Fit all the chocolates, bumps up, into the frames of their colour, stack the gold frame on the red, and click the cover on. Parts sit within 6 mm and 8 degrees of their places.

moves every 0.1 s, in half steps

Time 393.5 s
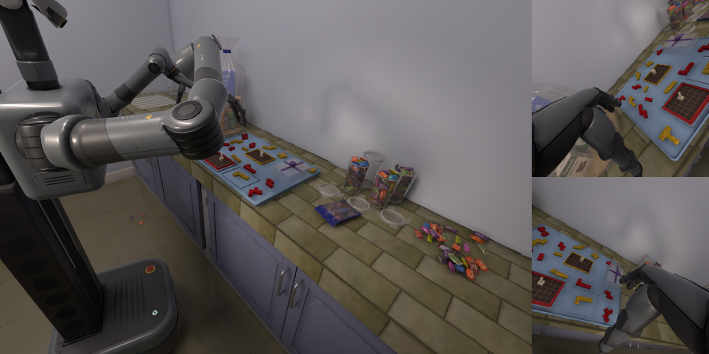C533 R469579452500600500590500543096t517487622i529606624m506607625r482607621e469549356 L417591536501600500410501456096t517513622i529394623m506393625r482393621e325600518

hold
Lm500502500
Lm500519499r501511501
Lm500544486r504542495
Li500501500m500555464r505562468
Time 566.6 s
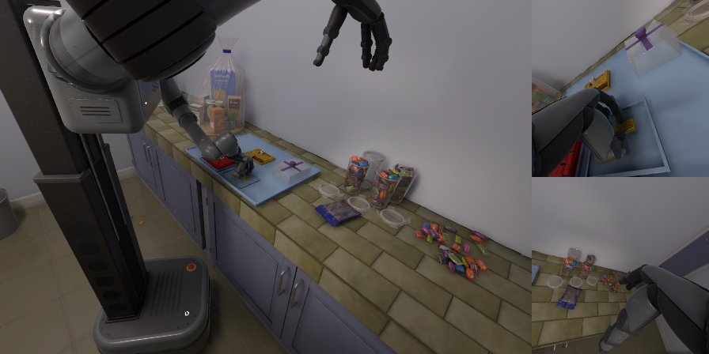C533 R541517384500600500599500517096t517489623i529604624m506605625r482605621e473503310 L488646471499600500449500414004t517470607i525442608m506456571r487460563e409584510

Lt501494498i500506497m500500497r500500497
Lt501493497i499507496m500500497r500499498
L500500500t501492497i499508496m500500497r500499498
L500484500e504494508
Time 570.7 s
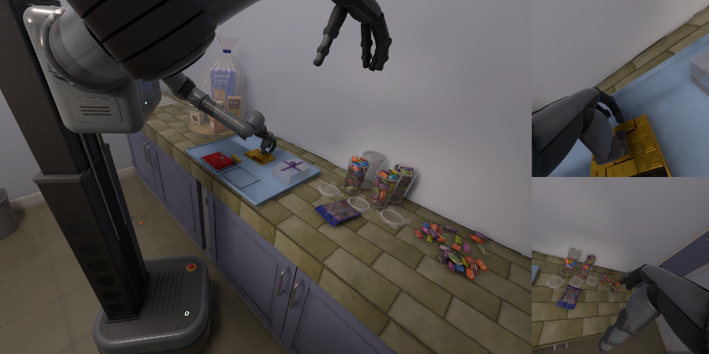C533 R541517384500600500599500517096t517489623i529604624m506605625r482605621e473503310 L515643523500600500441500419004t517470608i525443609m506455563r486457557e414570524

L501506503
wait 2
L500500500
hold
Lt502493497
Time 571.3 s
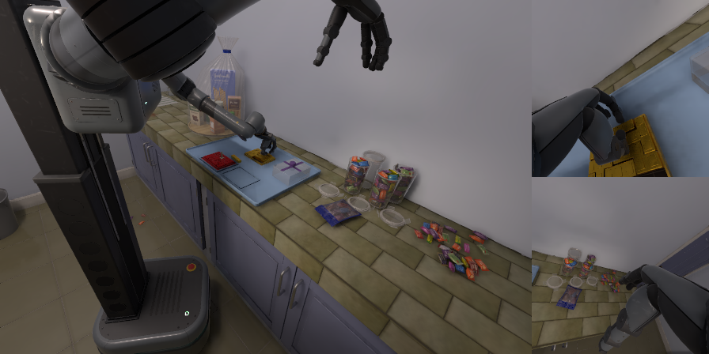C533 R541517384500600500599500517096t517489623i529604624m506605625r482605621e473503310 L515644523500600500441500419004t517470608i525443609m506455563r486457557e414571524

Lt501497499i500503499
Lt500501500i500499500
hold
Lt500502500i500497500
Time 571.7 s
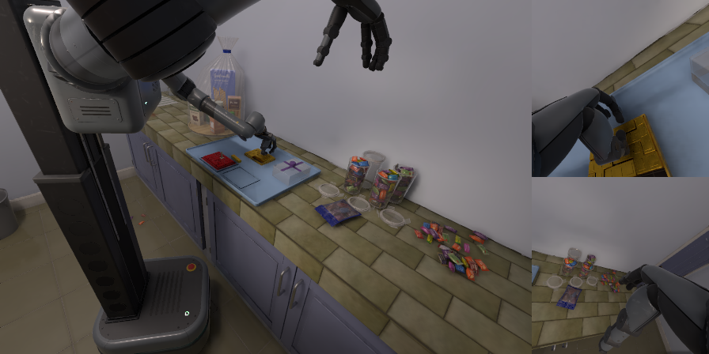C533 R541517384500600500599500517096t517489623i529604624m506605625r482605621e473503310 L515644523500600500441500419005t517470608i525442609m506455563r486457557e414571524

Lt500504500i501494500m500501503r500501503
Lt500502500m500500506r500502506
Lt500500499m500500506r500502507
Lt500499500m500500506r500501505
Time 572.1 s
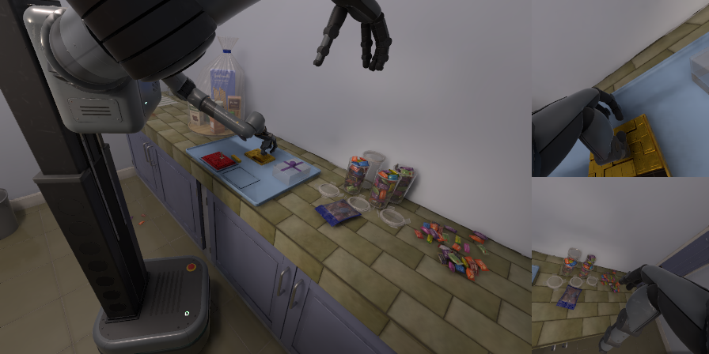C533 R541517384500600500599500517096t517489623i529604624m506605625r482605621e473503310 L515643523500600500441500419010t517472608i525436609m506456569r487460563e414571524

Lm500500505r500500504
Lm500501504
L498486499e499490508
L496470499e495484515
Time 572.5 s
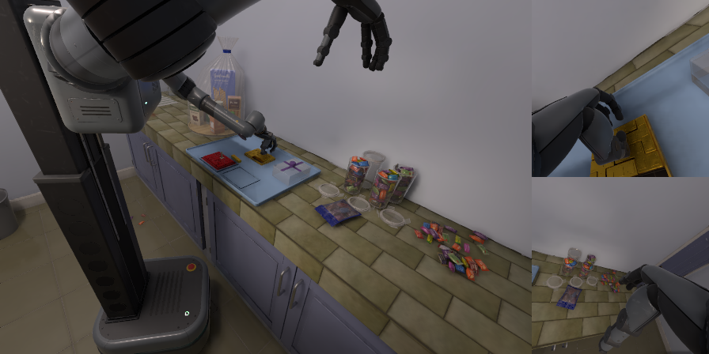C533 R541517384500600500599500517096t517489623i529604624m506605625r482605621e473503310 L515641523500600500441500419009t517472608i525436609m506457574r487459566e414570524

L479464494501502498500m500500501e478482520
L454470485500504500500t500501500i500498500
L425480477500506500500t500502500
L407488470500508500500
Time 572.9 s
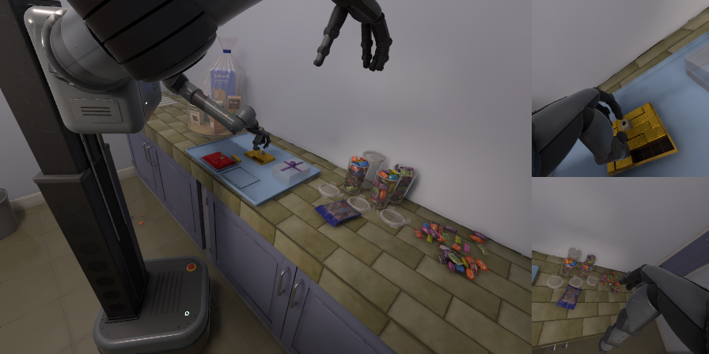C533 R541517384500600500599500517096t517489623i529604624m506605625r482605621e473503310 L502636519500600500438500421011t517473608i526435609m506456575r487459566e405566529

L395498466499510502500e420464520
L393502465499510502500e424460517
L405510469500508500500e435464510
L422520476500508500500
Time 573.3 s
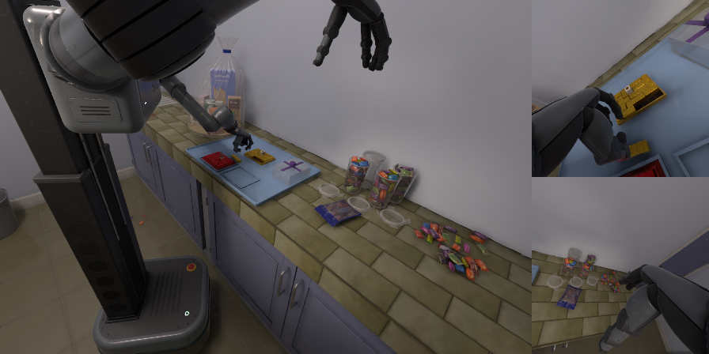C533 R541517384500600500599500517096t517489623i529604624m506605625r482605621e473503310 L481637513501600501433501426012t517474608i526434609m506456575r487459566e389558532

L448526485
L473530492
L492522497
L498510499
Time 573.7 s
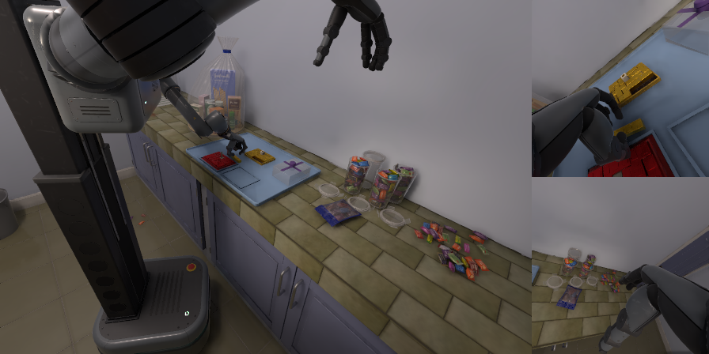C533 R541517384500600500599500517096t517489623i529604624m506605625r482605621e473503310 L476642511500600500432501427012t517474608i526434609m506456575r487459566e384558531

L500502500
hold
L500500500499500502500
L501500503495500509500
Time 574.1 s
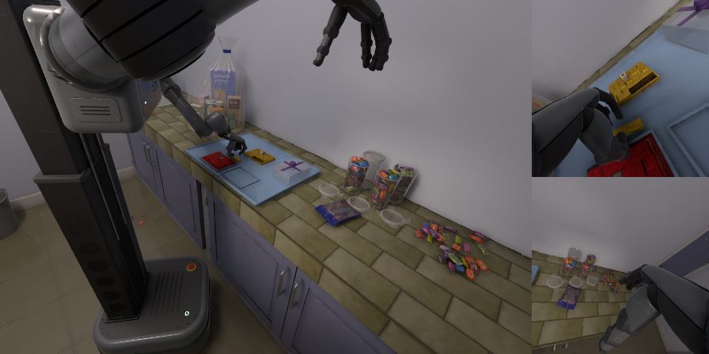C533 R541517384500600500599500517096t517489623i529604624m506605625r482605621e473503310 L475642511499600500432499427012t517474608i526434609m506456575r487459566e384558531

L503502503488500515500
L505506504484500520500
L503510503484500522500
L502512501491500514500
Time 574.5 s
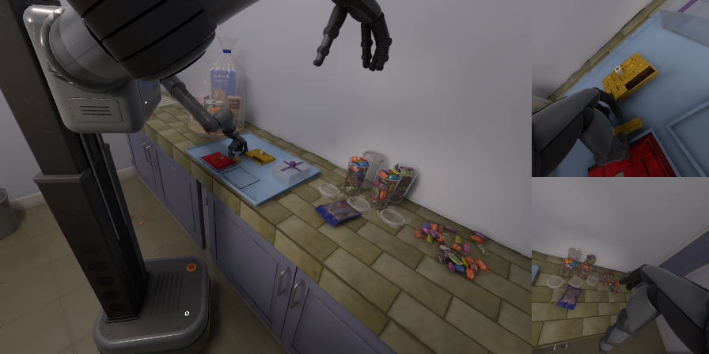C533 R541517384500600500599500517096t517489623i529604624m506605625r482605621e473503310 L476644511485598489433482428012t517474608i526434609m506456575r487459566e388557533

L500514500496500505500
L498514499
L500510500
L500506500
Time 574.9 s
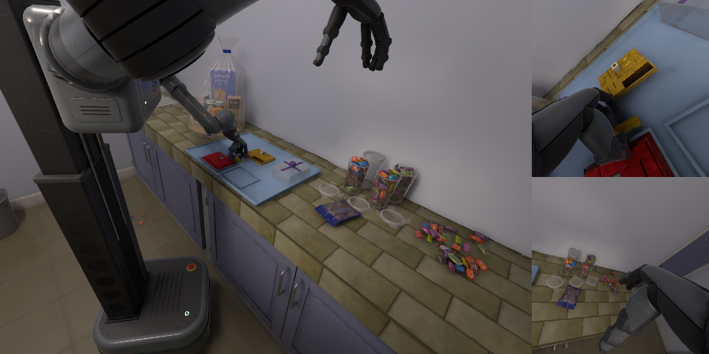C533 R541517384500600500599500517096t517489623i529604624m506605625r482605621e473503310 L476646511484598488434480428012t517474608i526434609m506456575r487459566e389558532

hold
hold
Lt500498500i500502500
Lt500495500i499505500
Li499505500
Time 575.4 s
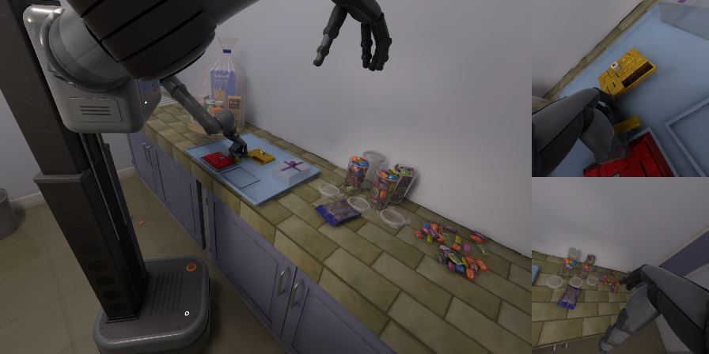C533 R541517384500600500599500517096t517489623i529604624m506605625r482605621e473503310 L476647511484598488434480428007t517471608i525438609m506456575r487459566e389558532

Li499505500
Lt500503500i499506500
Li500503500
Lt501499499i500502498m500500499
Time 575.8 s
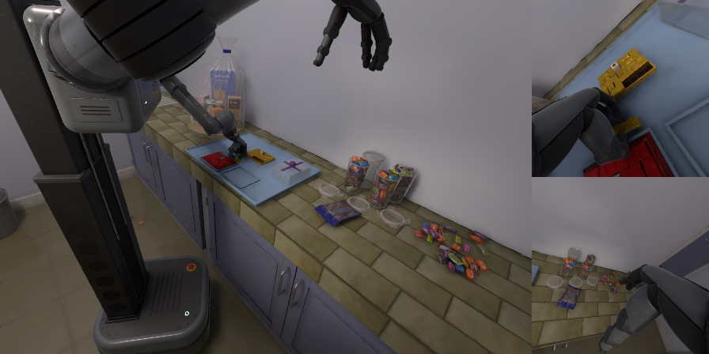C533 R541517384500600500599500517096t517489623i529604624m506605625r482605621e473503310 L476647511484598488434480428006t517472608i525442610m506456575r487459566e389558532

Lt501494498i500502498m500500497r500500498
Li500504497r500500497
Lm500500497
Lt501494498i500507497m500500497r500500497
